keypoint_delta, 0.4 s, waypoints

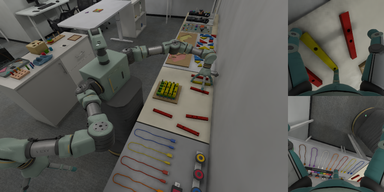R -445 641 141, 0 100 0, 49 0 87, 142, tips 0 -108 127, 96 55 129, -96 55 129. L 441 813 810, -11 93 -34, -29 -36 -89, 142, tips 0 89 142, 82 -46 140, -82 -46 140. Base. Camera 838, -4 75 66, 100 5 0

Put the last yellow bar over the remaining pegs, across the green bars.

R500500500t500499499i500500500m500500500 L500501501500499500500499500t500498501i494502503m506502503 B500500500
